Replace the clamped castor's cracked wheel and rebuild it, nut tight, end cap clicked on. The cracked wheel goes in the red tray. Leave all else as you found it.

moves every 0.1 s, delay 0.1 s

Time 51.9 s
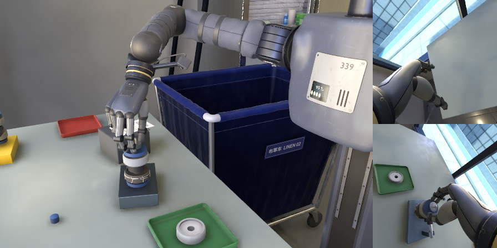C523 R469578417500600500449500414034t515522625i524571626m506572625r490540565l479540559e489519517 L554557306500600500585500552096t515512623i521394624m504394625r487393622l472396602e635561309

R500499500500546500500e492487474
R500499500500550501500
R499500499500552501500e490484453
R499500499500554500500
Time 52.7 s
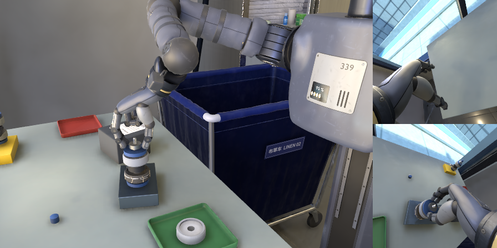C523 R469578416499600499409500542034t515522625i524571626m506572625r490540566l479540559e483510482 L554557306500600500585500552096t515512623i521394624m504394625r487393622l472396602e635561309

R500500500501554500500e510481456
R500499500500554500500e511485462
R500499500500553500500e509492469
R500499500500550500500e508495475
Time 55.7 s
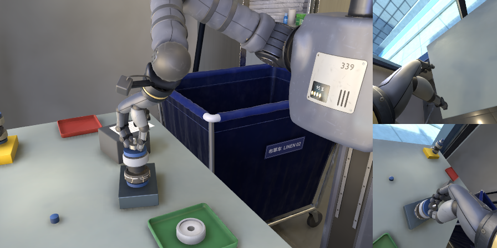C523 R469578416500600500412500548019t516529624i524563626m506564625r490540559l479541553e489497478 L554557306500600500585500552096t515512623i521394624m504394625r487393622l472396602e635561309

R499500501499448500500r500501498l500501498
R500500500500448500500
R500500500500448500500r499501499e499523555
R500500500500448500500
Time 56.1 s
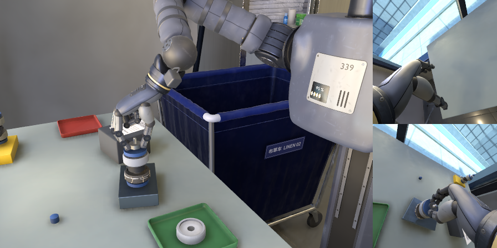C523 R469578416500600500404500474019t515529624i524563625m506564625r490541557l478541551e488503500 L554557306500600500585500552096t515512623i521394624m504394625r487393622l472396602e635561309

R499500501500451500500
R499500500500455500500r500502499
R499500500500458499500
R499500500499461499500e504508515
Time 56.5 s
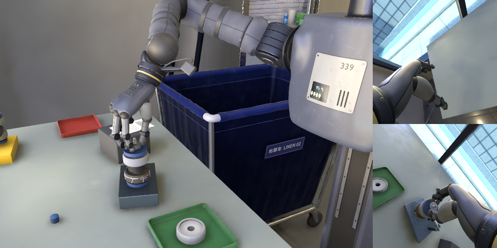C523 R469578417500600501436500424019t516529624i524563625m506564625r490542556l478542551e489510512 L554557306500600500585500552096t515512623i521394624m504394625r487393622l472396602e635561309

R499500499499463500500e499516509
R499500499500464500500e494529505
R500500499500463500500e492535501
R500500499500461500500e490538493
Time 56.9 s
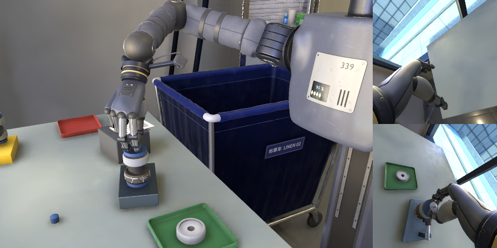C523 R469578417500600500491500400019t516529624i524563625m506563624r490543556l478542551e488521517 L554557306500600500585500552096t515512623i521394624m504394625r487393622l472396602e635561309

R499500499500456500500e488534483
R499501499500451499500
R500500499501448499500t498517494
R500500499501447499500
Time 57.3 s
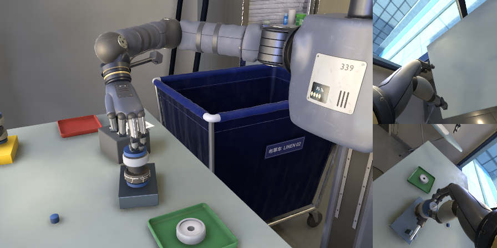C523 R469578417499600500556500417019t517529624i524563625m506563624r490543556l478542551e483532507 L554556306500600500585500552096t515512623i521394624m504394625r487393622l472396602e635561309

R500500499500446499500
R500500499500448500500e491499450
R501500498501466500500t497516495
R501500498501486500500
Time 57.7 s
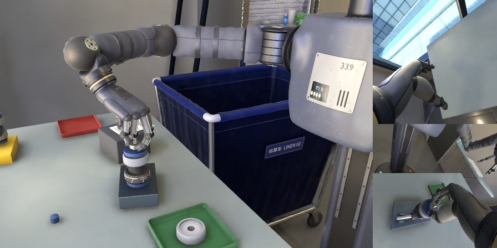C523 R469578417500600499595500469019t517530624i524564625m506563625r490543556l478542551e480532490 L554557306500600500585500552096t515512623i521394624m504394625r487393622l472396602e635560309

R501500499
hold
Rt498513497i498492498m500495499
R501500498501503500500t499505499i499497499m500498499e500496500
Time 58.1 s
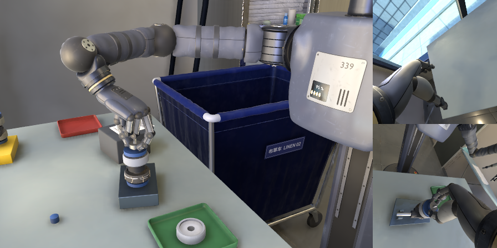C523 R469578417500600499596500472019t516530624i524564625m506564625r490543556l478542551e480533489 L554557306500600500585500552096t515512623i521394624m504394625r487393622l472396602e635560309

R501500498501509500500t500499500i500501500m500501500
R500500499501526500500t501498500i500502500m500502500
R501501499501543500500i500502500m500502500e506499538
R501501501500552500500
